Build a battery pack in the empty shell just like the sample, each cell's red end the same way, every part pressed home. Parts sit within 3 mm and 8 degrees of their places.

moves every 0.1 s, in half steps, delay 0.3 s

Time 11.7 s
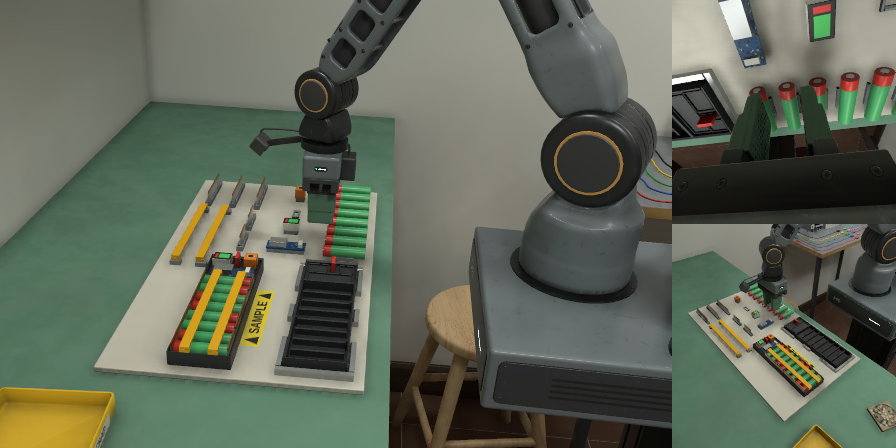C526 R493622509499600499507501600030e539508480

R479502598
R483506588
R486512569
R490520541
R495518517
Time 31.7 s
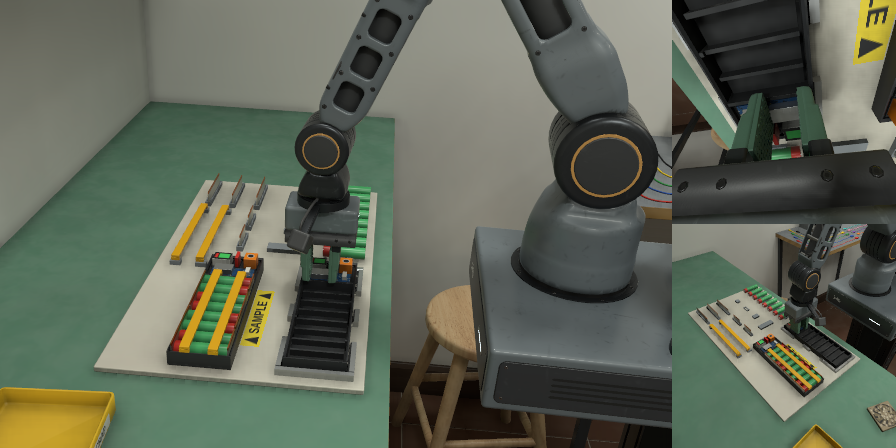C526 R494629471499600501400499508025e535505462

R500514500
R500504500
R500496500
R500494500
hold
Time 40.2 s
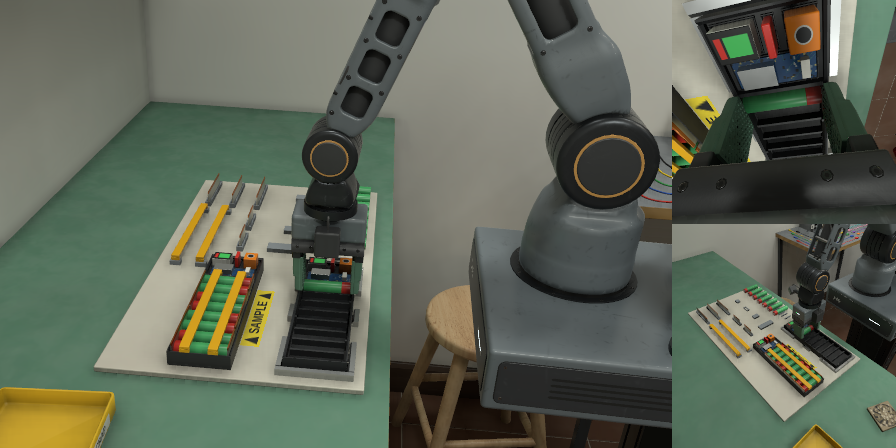C526 R497629464500600500600500492064e537504459

hold
R500500500500500500510
R500500500500500500506
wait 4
R500498500
R501484504
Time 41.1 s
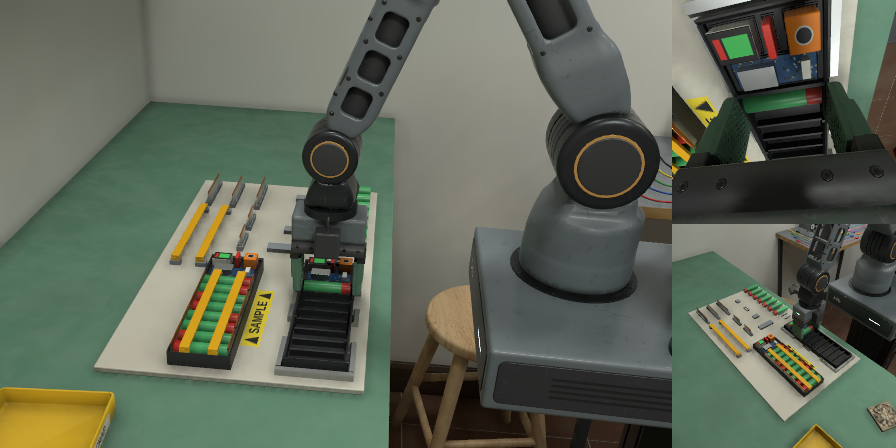C526 R497629464500600500600500492073e537504459

R502470511500500500505
R505468536
R510474563
R514486584
R514494593
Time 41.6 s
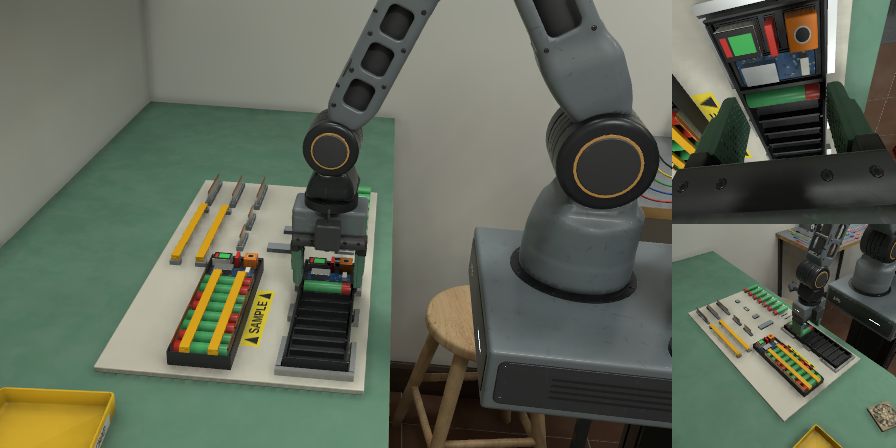C526 R497625466500600500600500492070e542502460

R516500595500500500500
R516502593
R514508586
R512516572
R507522546
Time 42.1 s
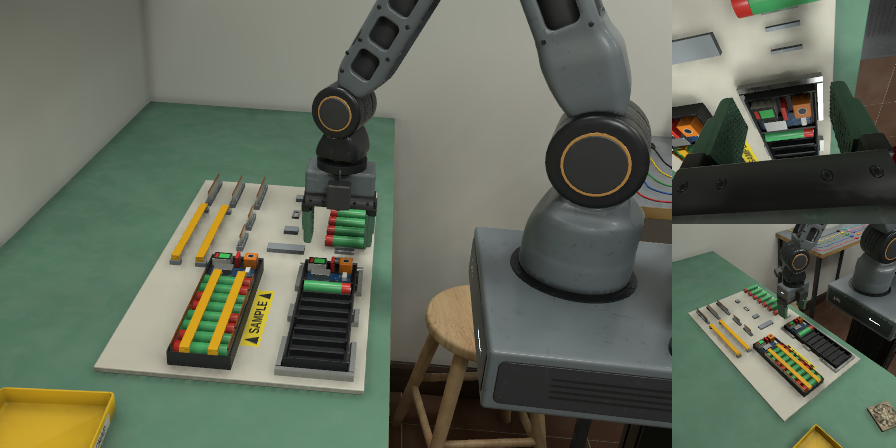C526 R502622490500600499600500492075e545502471

R502524521
R501516506
hold
hold
hold
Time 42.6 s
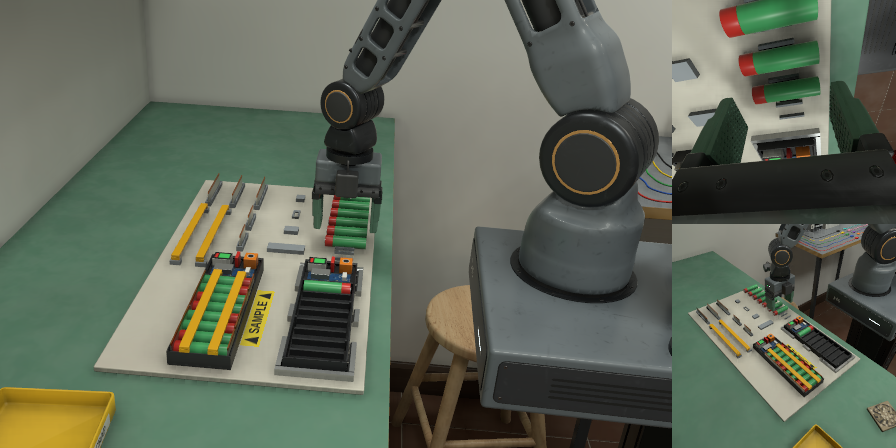C526 R504627504500600499600500492075e542506478

R500508500
R500516500
R500518500
R500516500
hold
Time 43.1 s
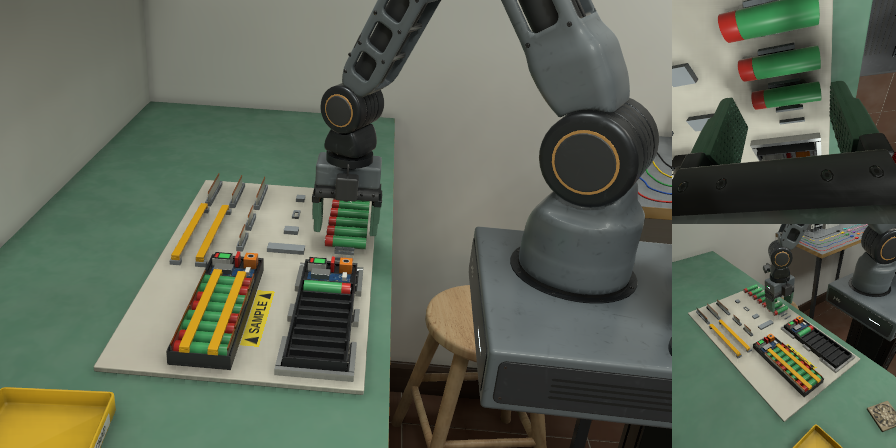C526 R504628504500600500600500492075e541507479

hold
hold
R500500500500500500460
R500500500500500500460
R500500500500500500460
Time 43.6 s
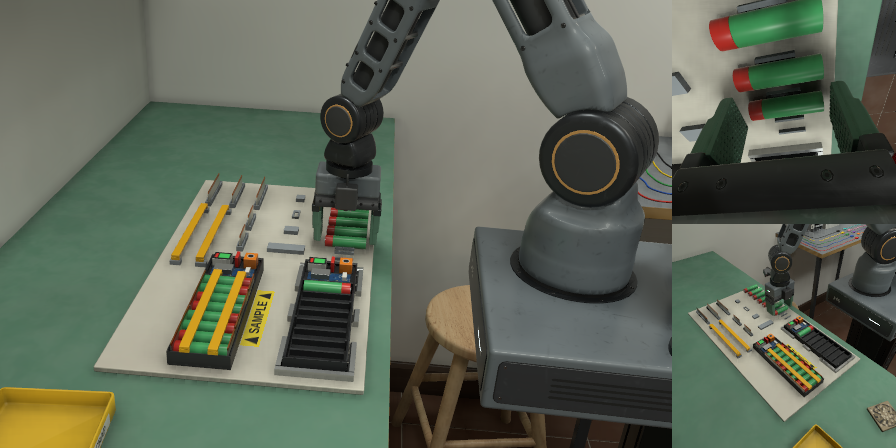C526 R504631504500600500600500492075e539508480

hold
R500500500500500500460
R500500500500500500490
R500500500500500500490
R500500500500500500490
hold
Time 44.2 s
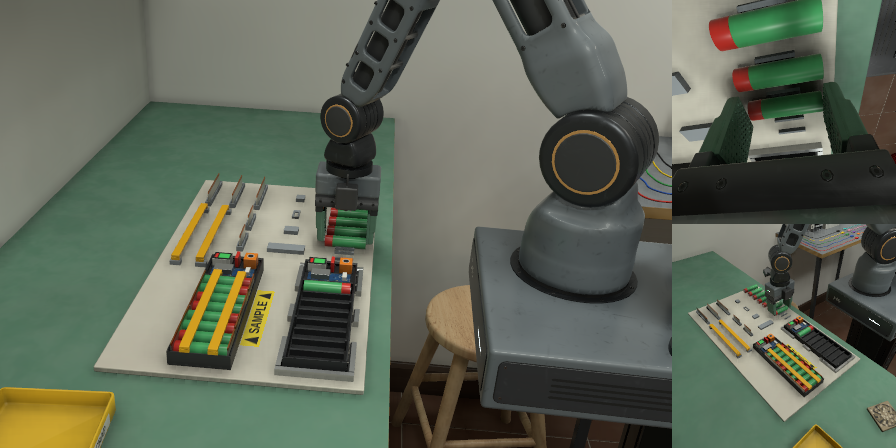C526 R504631504500600500600500492064e539508480

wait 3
R500482500500496500500
R499462496500486500500
R497456485500460500500
R495460475500436500500
R494472466500426500500
R496484460500422500500
R494492460500422500500
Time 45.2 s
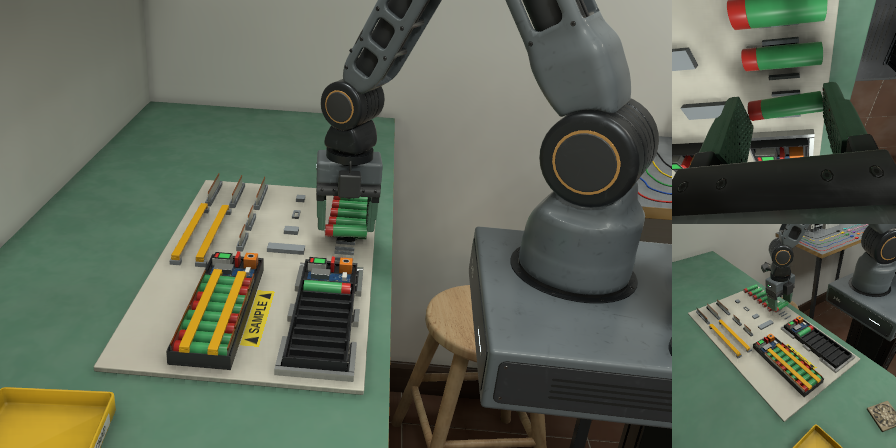C526 R504624503500600500600500508064e543504476

R494496460498422500500
R493500462498422500500
R493500464500424500500
R495500464500424500500
R495500464500422500500
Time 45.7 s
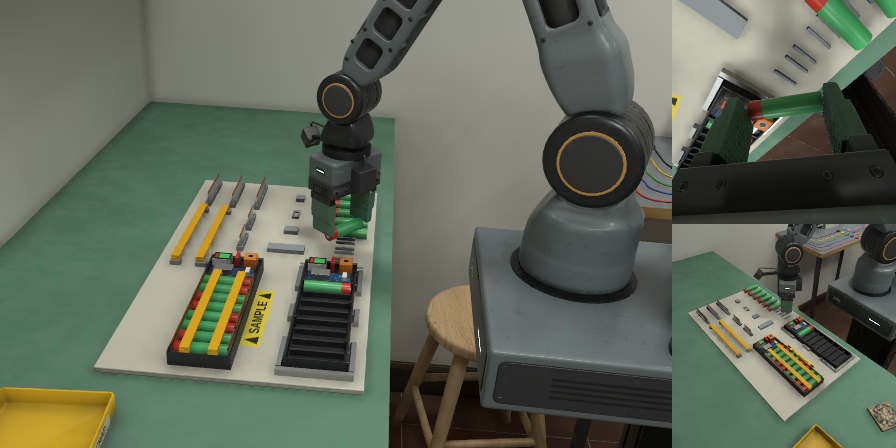C526 R502620491500600500562500578064e546501469

R495500464500422500500
R495500464498422500500
R495498464498422500500
R495498464500424500500
R493500462500424500500
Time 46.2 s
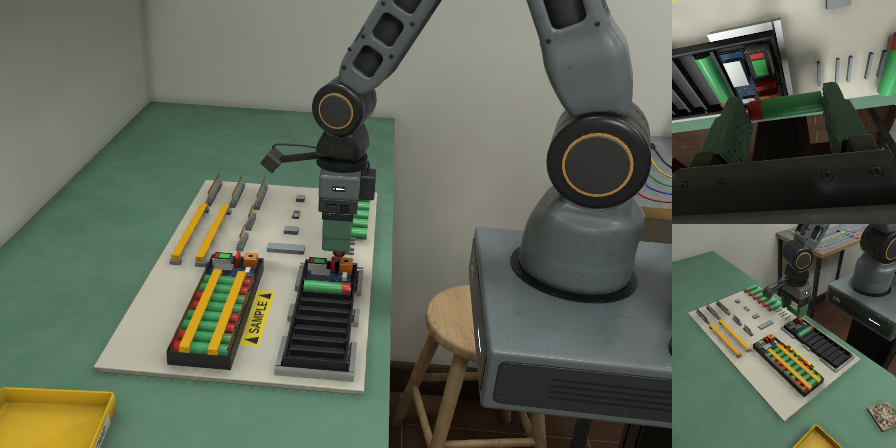C526 R500620481500600500492500600064e546500464

R493500462500422500500
R494500460500422500500
R494502458500422500500
R492508456500422500500
R492512456500428500500
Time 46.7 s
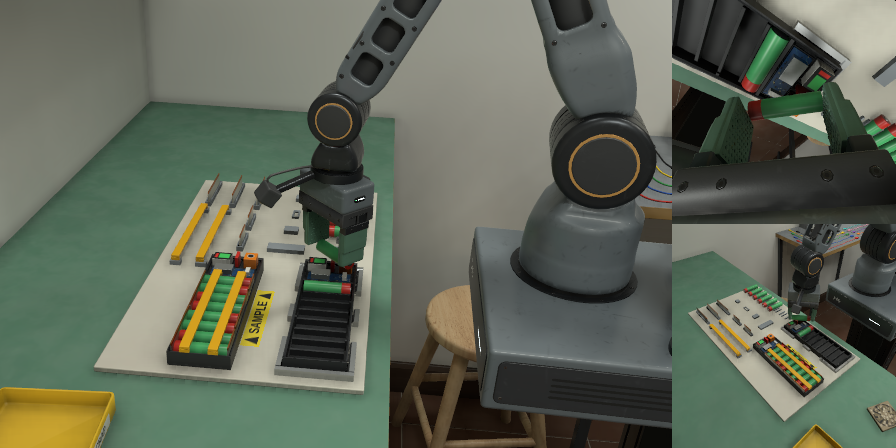C526 R498620471500600500431500573064e546500461

R494520468498448500500
R498524481498470500500
R499516494500486500500
hold
hold
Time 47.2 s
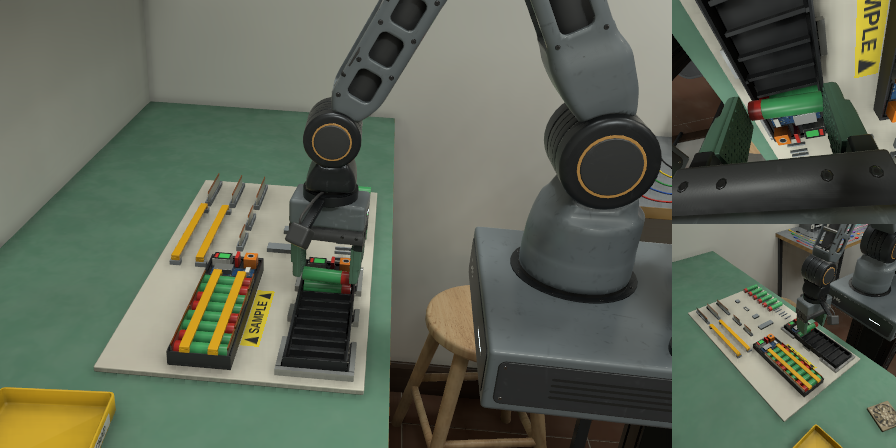C526 R497623459500600500401500511064e541502456

hold
R500506500
R500512498
R498514500500500502500
R498512500
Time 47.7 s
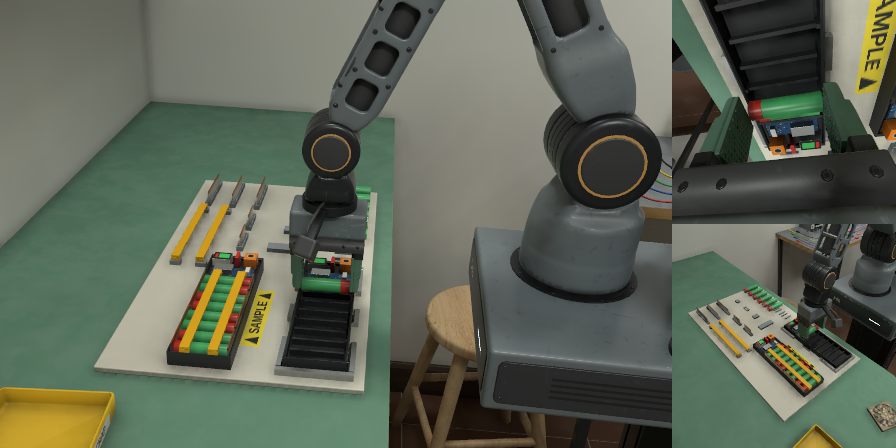C526 R497625459500600500400500508064e540502456

R502512500
R500510500
R500506500
hold
R500502500
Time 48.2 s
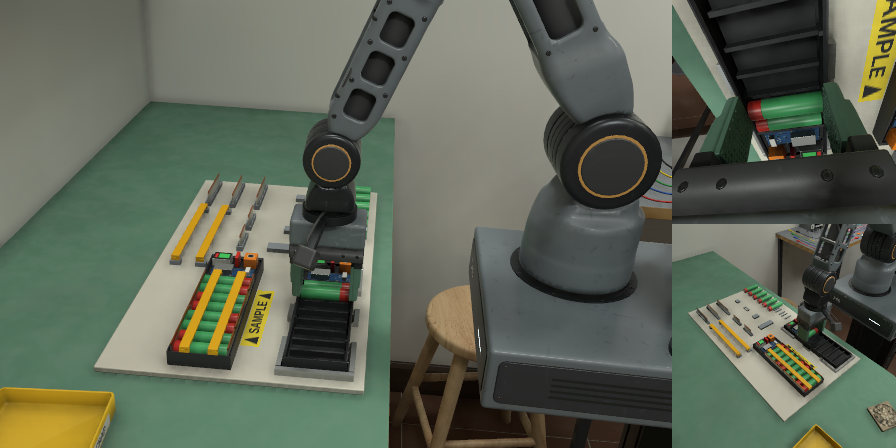C526 R497629459499600500400499508064e537504456

hold
R500500500
hold
R500500500500500500510
R500500500500500500506
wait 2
R500498500
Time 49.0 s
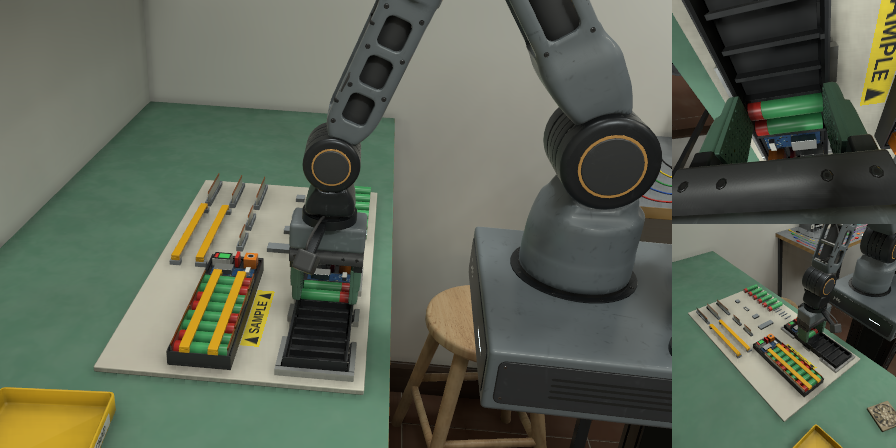C526 R497629459499600500400499508064e536504456

R501484504
R502470511500500500505
R505466536
R510472565
R514484584
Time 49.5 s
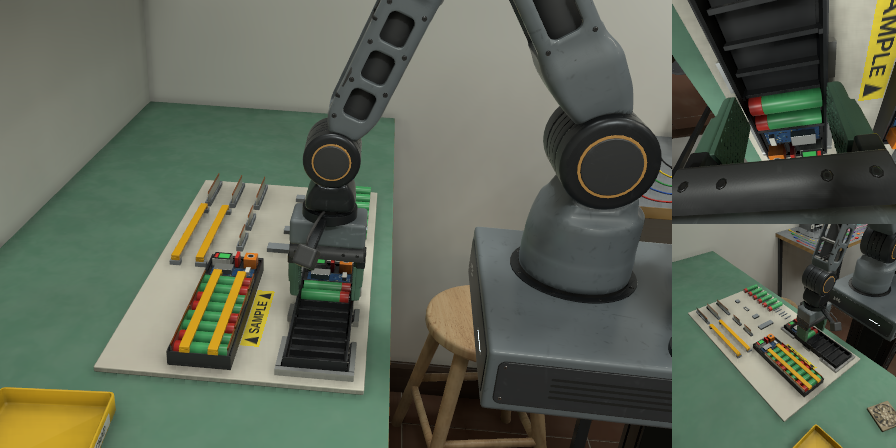C526 R497626460499600500400499508070e540503457

R514496593
R514500596500500498500
R515502599
R516502597500500500500
R514502594
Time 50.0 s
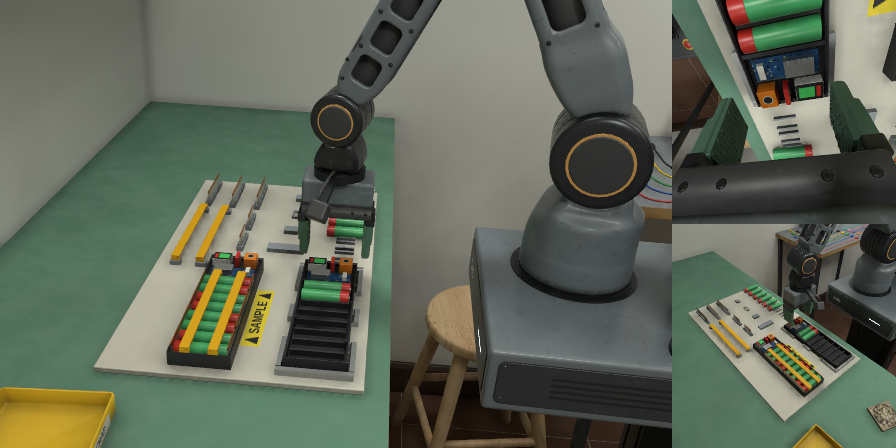C526 R500622483499600500400499508075e544501466

R513508588
R512514576
R507522548
R502524521
R501516506
